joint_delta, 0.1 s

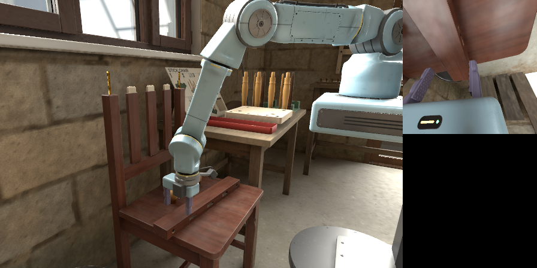R joints -51 85 -12 79 29 22 -72, 454 369 511, 1 0 -100, -99 11 -1, 72. Torso joints 484. Camera 115 872 892, 49 -83 -25, -86 -51 1

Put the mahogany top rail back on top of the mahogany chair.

R500532497461495509507500
